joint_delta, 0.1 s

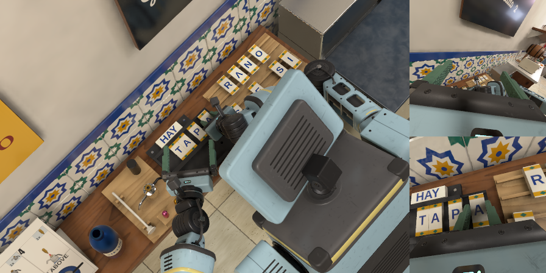R joints 95 17 -79 102 -151 90 78, 585 -26 30, 68 0 -73, 0 -100 0, 34. L joints 34 128 19 140 0 -7 -38, 429 153 405, 72 -68 -12, -68 -73 10, 110. Torso joints 408. Base. Camera -101 394 1887, 33 -18 -93, -72 -69 -12

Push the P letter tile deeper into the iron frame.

R502489505484517502492490 B500500500
